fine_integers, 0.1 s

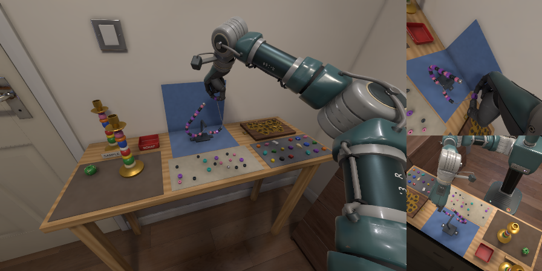R 638 -246 203, -2 -28 -96, 97 24 -9, 5, tips 18 33 106, 18 60 107, 7 45 65, -10 41 58, -22 41 52. Base. Head -18 33. Camera 138 -30 402, 79 -25 -55, -30 -95 0
63754,-24617,20317,18134,23377,-3550,482,1765,3283,10591,1806,6046,10747,655,4484,6481,-1001,4144,5769,-2189,4139,5227,0,0,0,-3083,5826

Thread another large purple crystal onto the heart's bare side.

63771,-24697,20038,18139,23380,-3560,555,1765,3183,10591,1806,6146,10747,657,4493,6483,-1049,4097,5843,-2138,4098,5257,-21,-11,0,-3089,5826
